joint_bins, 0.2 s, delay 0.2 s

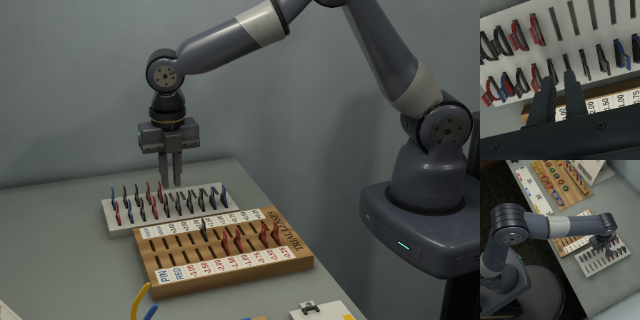R joints 18 44 69 0 66 -103, 564 -164 85, 0 0 -100, -100 9 0, 13. Torso joints 456. Camera 872 856 609, -37 -83 -41, -91 41 0

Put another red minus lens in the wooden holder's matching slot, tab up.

132 133 122 128 129 124 30 128
